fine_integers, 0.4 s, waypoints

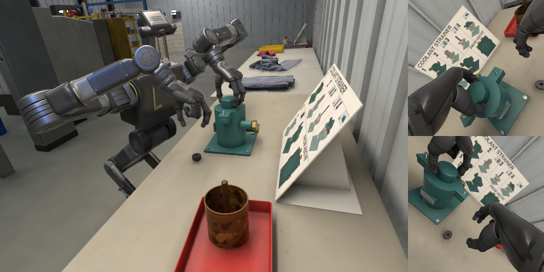R 456 -227 158, 0 0 -100, 90 44 0, 48, tips 15 15 125, 23 78 126, 6 78 126, -10 40 66, -22 39 60. L 478 -46 172, 0 0 -100, -99 13 0, 55, tips 15 -12 124, 24 -81 126, 6 -82 125, -10 -43 56, -22 -42 51. Base. Camera 907 -746 436, -56 70 -43, 81 58 -10
45641,-22662,15774,16571,26670,-23,4799,1495,1514,12453,2344,7823,12609,579,7803,12567,-998,3997,6592,-2157,3883,5962,47773,-4583,17243,-20666,23647,55,5452,1535,-1178,12444,2396,-8083,12581,623,-8176,12543,-1032,-4311,5617,-2211,-4154,5068,0,0,0

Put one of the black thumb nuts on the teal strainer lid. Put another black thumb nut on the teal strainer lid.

43370,-20704,7048,16297,26851,-32,4824,1519,1448,12456,2341,7827,12607,576,7808,12563,-1003,3995,6603,-2091,3891,5892,47480,-4312,20662,-20465,23815,64,6979,1535,-378,12444,2396,-8883,12581,623,-8876,12543,-1027,-4051,6389,-2117,-3921,5734,1,-9,-1
